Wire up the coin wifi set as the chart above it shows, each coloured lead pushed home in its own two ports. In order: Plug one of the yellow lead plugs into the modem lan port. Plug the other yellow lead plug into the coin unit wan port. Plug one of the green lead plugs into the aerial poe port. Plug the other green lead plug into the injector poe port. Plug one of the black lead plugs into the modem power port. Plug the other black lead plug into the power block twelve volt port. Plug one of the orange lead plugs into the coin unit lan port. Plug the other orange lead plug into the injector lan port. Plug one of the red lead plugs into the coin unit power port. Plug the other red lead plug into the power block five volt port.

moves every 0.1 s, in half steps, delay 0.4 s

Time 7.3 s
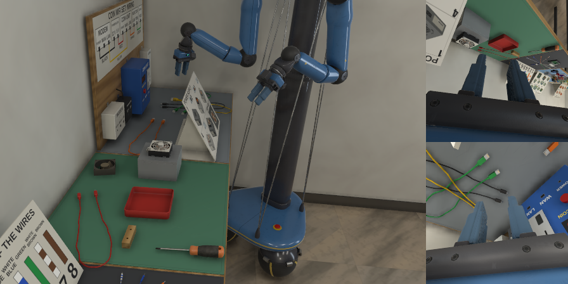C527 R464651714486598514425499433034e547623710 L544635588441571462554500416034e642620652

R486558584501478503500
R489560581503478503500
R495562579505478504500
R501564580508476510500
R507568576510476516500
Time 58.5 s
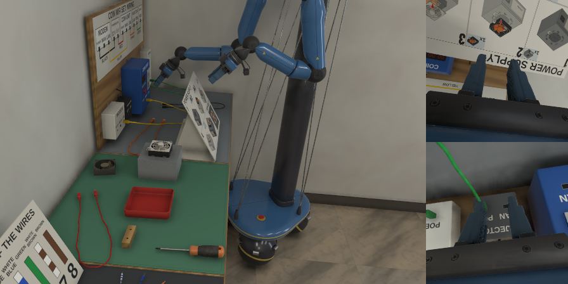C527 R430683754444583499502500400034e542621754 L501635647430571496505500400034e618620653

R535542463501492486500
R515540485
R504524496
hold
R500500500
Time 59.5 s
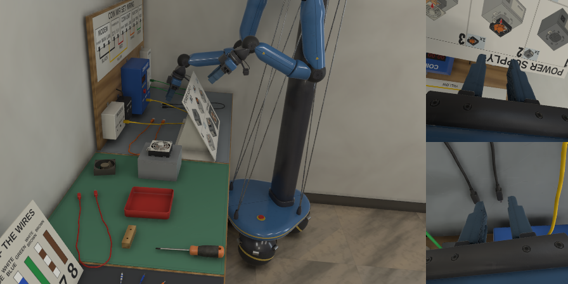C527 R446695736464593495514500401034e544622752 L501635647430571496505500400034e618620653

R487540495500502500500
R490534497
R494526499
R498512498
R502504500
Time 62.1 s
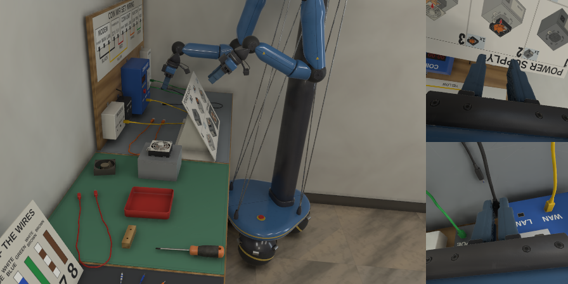C527 R439676742469595493494490401011e536620753 L501635647430571496505500400034e618620653

R495478507
hold
hold
hold
B500500503
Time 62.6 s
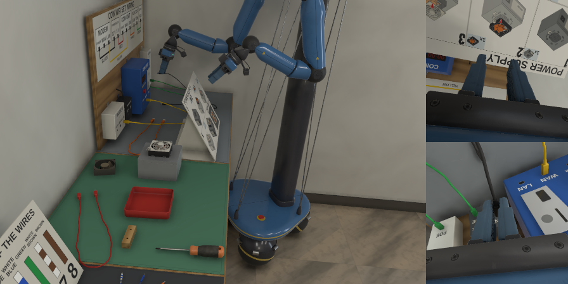C527 R436660747471595489480483404011e531619754 L501635647430571496505500400034e618620653

B502502511
B504504524
B506506536
B507508547
B508510556
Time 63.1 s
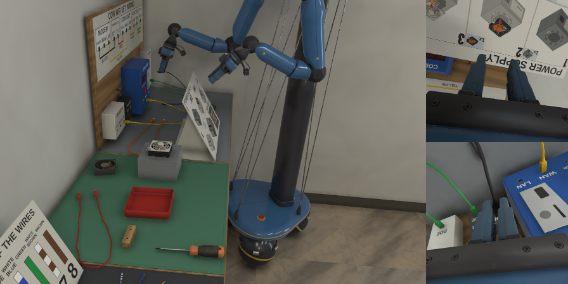C527 R435660745472595488482482403011e530619753 L502635646430571495507500400034e619620653

B509512564
B510513570
B511513573
B511513574
B510513573
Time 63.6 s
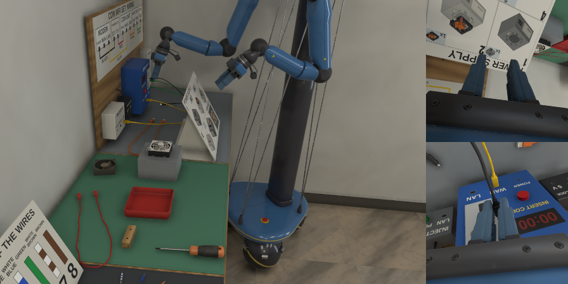C527 R429660707475595483501483402011e521619734 L513635623432571482526500403034e627620653

B510512570
B509511565
B508510558
B507509548
B506506537
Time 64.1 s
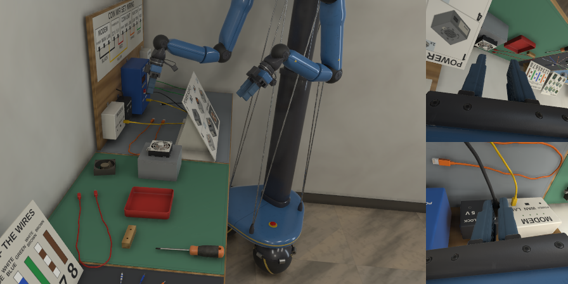C527 R434660652480595477528483405011e515619704 L538635595440571464551500414034e639620655

B504504526
B502502513
hold
hold
hold
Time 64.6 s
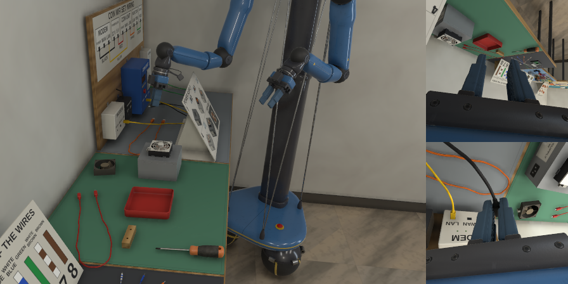C527 R444660621484595474543483412011e515619685 L557635581446571454565500424034e645620658

hold
hold
R498500499500502500500
R483504501499508502500
R466508505499518502500
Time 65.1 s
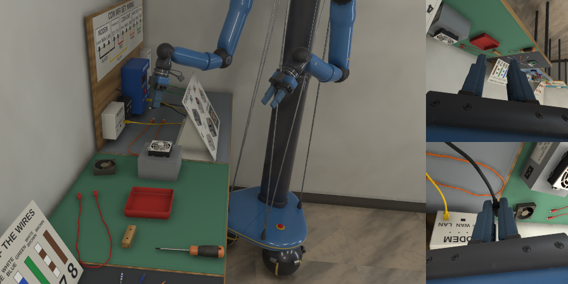C527 R444660620485595473544483412011e515619684 L557635582447571454566500424034e645620658

R451512507498526503500
R437516505497532505500
R432522506497536505500
R431526508496536507500
R433528509496536510500
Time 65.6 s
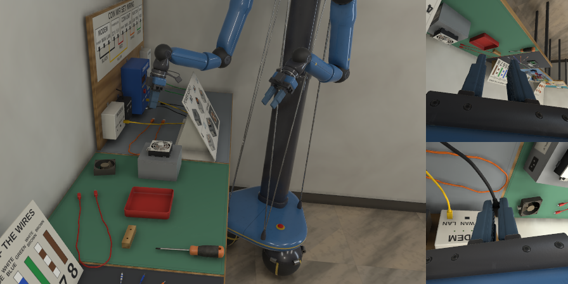C527 R437661621480595475533482407011e512618683 L557635582447571454565500424034e645620658

R438528512497534508500
R450526511497526508500
R464518508498518506500
R482508505498510503500
R494502501
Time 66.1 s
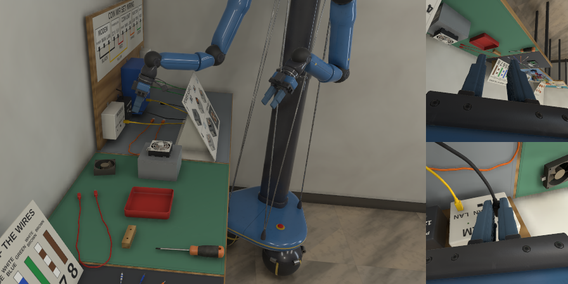C527 R419669623467592481501480402011e504614679 L557635581447571454565500424034e645620658

hold
hold
hold
R500516493
R499532487
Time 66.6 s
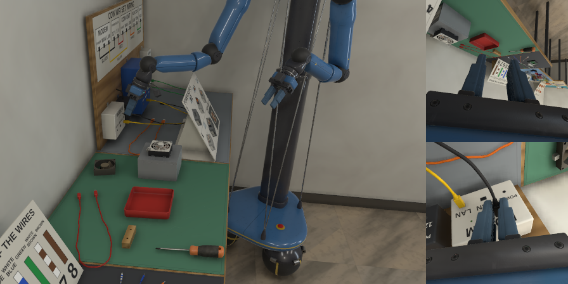C527 R414672624463591483493479402011e502613679 L557635581447571454565500424034e645620658

R498536485
R496536483
R496536483
R498536485
R497536486
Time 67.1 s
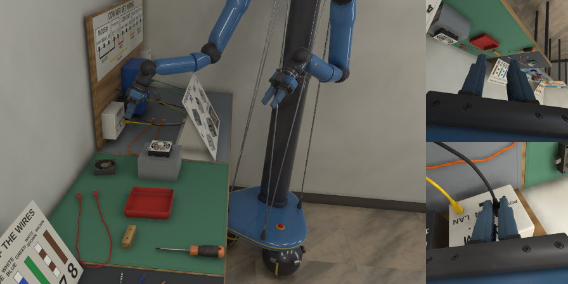C527 R413677622463591483493479402011e500612677 L557635582447571454565500424034e645620658

R494534487
R489520491
R483506496
R480502502
R480500502502500501500
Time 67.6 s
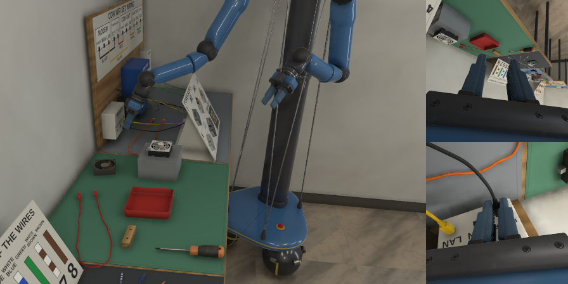C527 R412688618463591483494479402011e495607672 L557635581447571454565500424034e645620658

R476500501
R471500501500502504500
R474500500500502507500
R481500500500500507500
R483498501499500502500
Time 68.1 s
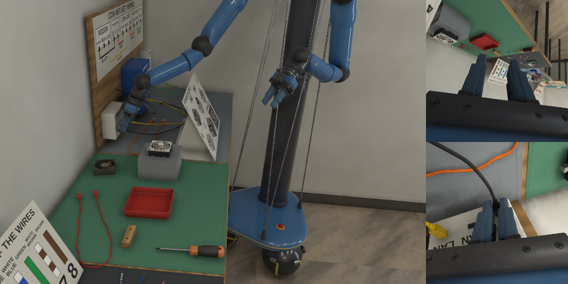C527 R408689618463592484494480402011e489602668 L558635582447571454566500424034e646619658

R483498501499500497500
R488498500
R496500500500500504500
R503498499
R507498500500500500500
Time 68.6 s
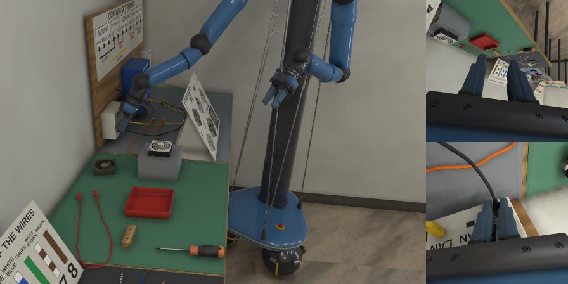C527 R407689618464592484494480402011e487600668 L558635582447571454566500424034e646620658

hold
R506498502
hold
hold
R508498503500500500523
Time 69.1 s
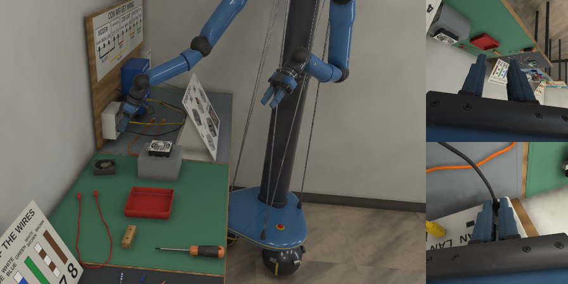C527 R407689618463591484494480402011e490603669 L556635582447571454565500424034e645620658

hold
R509498501
hold
hold
hold
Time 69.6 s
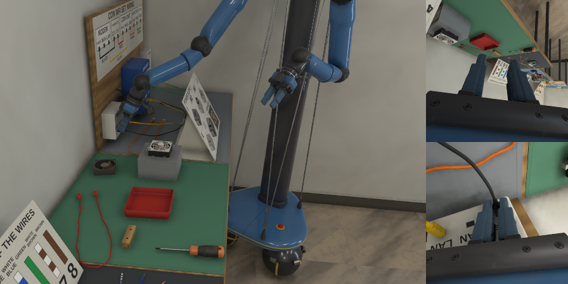C527 R407689618462591483494480402011e490603669 L557635581447571454565500424034e645620658

R501498503
R504480509
R512458522501502498500
R525446547502504497500
R531444570503506495500
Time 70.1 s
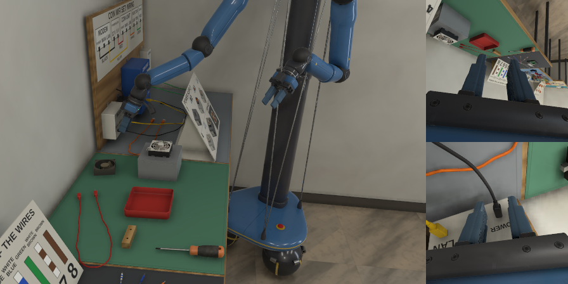C527 R409688618463591483494480402034e491604670 L557635581447571454566500424034e646620658

R533448585506506494500
R532454591509508494500
R531462593508508495500
R530468595506508494500
R532474599506508494500
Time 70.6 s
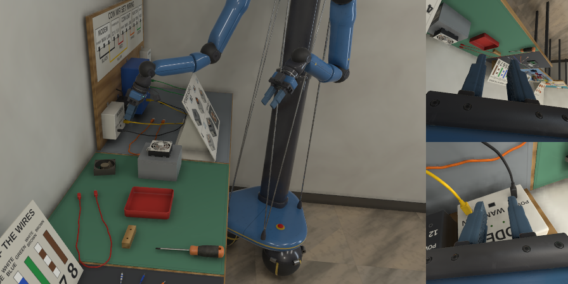C527 R415675632465593487490483402034e504614681 L557635581447571454565500424034e645620658

R531478600507508497500
R530486602506508499500
R530492602504510498500
R529500604504508498500
R524506603506508499500
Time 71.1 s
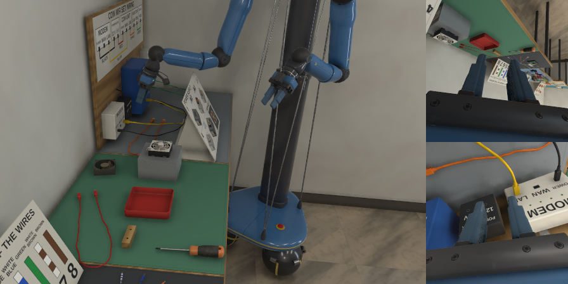C527 R424666658468595495482488402034e516620693 L557635581447571454565500424034e645620658

R523512602506508499500
R522516604506508499500
R520520603504508500500
R517524601503508499500
R515530600504508498500
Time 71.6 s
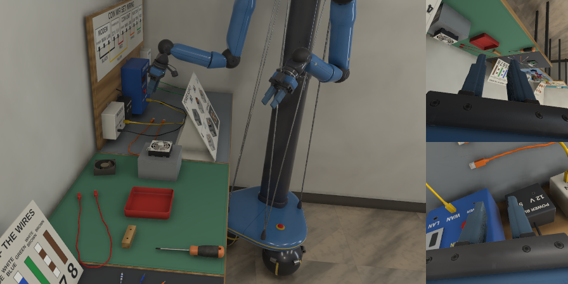C527 R432667687469595500474492404034e528623700 L557635581447571454565500424034e645620658

R514534601506508499500
R513536598506508499500
R511538597506508499500
R511540597506508499500
R511544595504508498500
